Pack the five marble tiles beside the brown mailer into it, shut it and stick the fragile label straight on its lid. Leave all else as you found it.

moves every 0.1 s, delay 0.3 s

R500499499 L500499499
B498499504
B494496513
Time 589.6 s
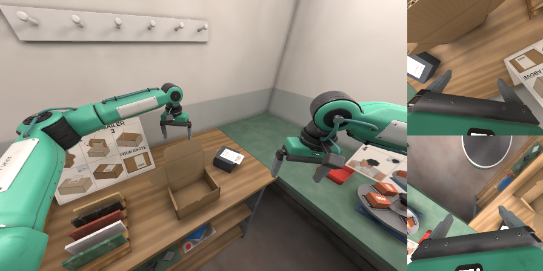C534 R569584320500600499401500515110e648541272 L469594386501600500401500515110e394551331

R499499498 B489491526
B483486538
B478482550
B474479560
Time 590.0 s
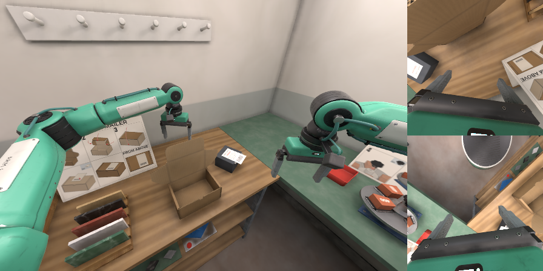C534 R569584320500600499401500515110e649541271 L469595386500600500401500515110e395551332

B471476567
B468474574
B467473577
B466472578
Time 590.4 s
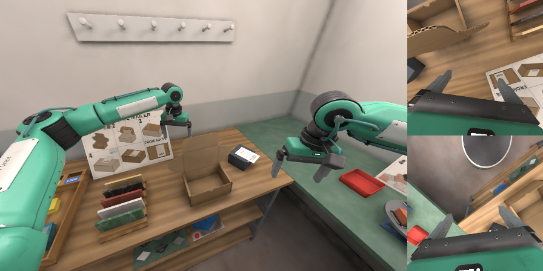C534 R569584320500600499401500515110e649541270 L469594386500600500401500515110e396551335

B467472578
B468473574
B471476567
B474479560
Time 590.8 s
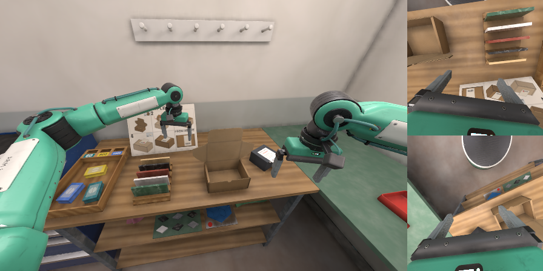C534 R569584320500600499401500515110e649541270 L469594386501600500401501515110e396551336

B479483550
B483487538
B489491526
B495496512
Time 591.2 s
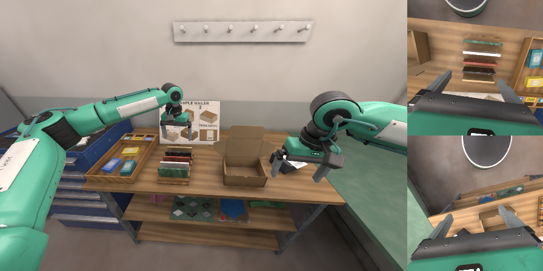C534 R569584320500600499401500515110e649541272 L469594386501600500401501515110e395551335

hold
L499500500
hold
hold
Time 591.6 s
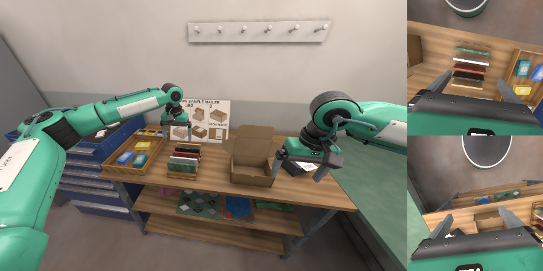C534 R569584320500600499401500515110e648541273 L469594386501600500401501515110e394551331

hold
hold
hold
R495501505500508500500 L498504497498492499493
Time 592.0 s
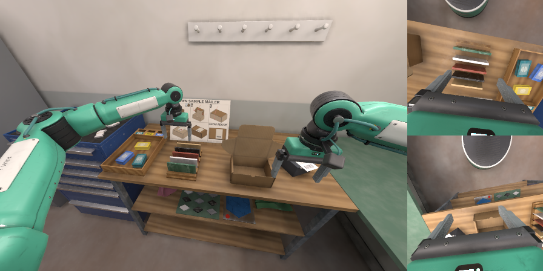C534 R569584320500600499401500515110e649541273 L469594386501600500401500515110e394551331

R489503510500516500497 L497508494497484498485
R486503513500519500500 L496510494497481497500
R486503513501519500500 L496510495496481497493
R487503513501519500500 L496511494496481497500
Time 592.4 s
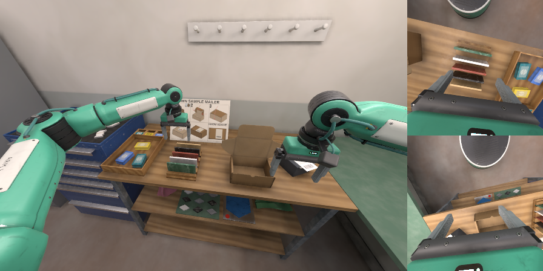C534 R568585322500600499403500523110e648541274 L468596385501600499400501507095e393551331

R488503513500519500500 L497510494496481497493
R488503513500519500500e488495515 L497510494496480497500
R488503513500519500496e488495514 L497510494496480497493
R487503513501519500500e488496514 L497510494497481497500
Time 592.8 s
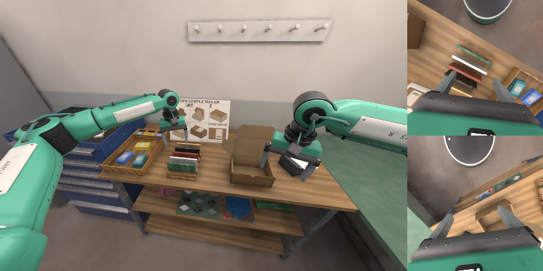C534 R562586327500600499413500549107e643540280 L467600383507600494402505479081e391555329

R487504512501519500500e488498514 L497510494497481497492
R488503512501519500500e487498514 L497510494496481497500
R488503513500519501500e487499514 L497510494496481497493
R488503513500519501500e487498513 L497510495496481497500
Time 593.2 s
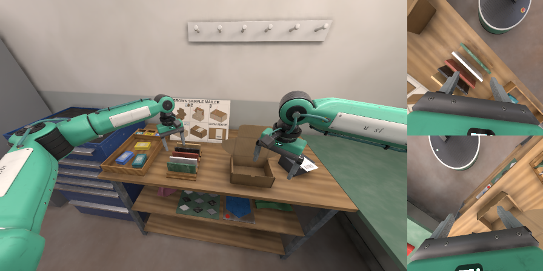C534 R557588333500600500430500572103e638538286 L466605381513599492413508452066e387558327

R488504513500519500496 L497510495496481498493e492505495
R488504513501518500500 L497510495496481498500e493504495
R488503513501519500500 L497509495496481497493e493504495
R488503512500519500500 L498510494496481497500
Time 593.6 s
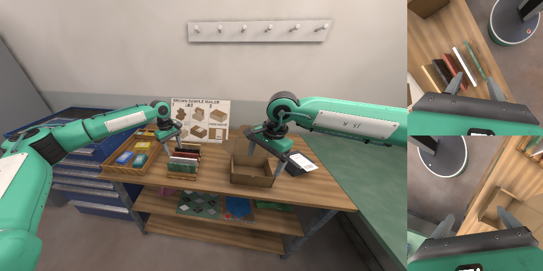C534 R552590339500600499453500588103e633537291 L465610379520597490430507429052e383561325

R488503512500519500497 L497510495497481497492
R488504513500519500500 L497510495497481497500
R488504513501519500500 L497510495496481497493
R488503513501519500500 L498509495496480497500
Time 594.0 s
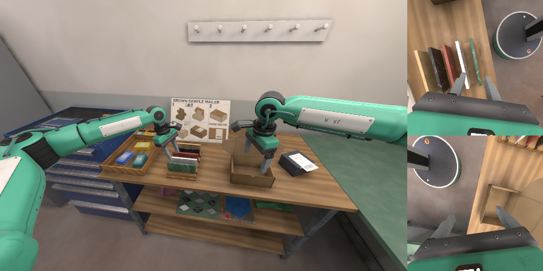C534 R547592345500600499479501598096e628536296 L464614378526596491453505412037e379562322

R489503511500518500500 L498509496497482498500
R493501506500511500500 L499505497498489499500
R498500502 L500501498499496499500
hold
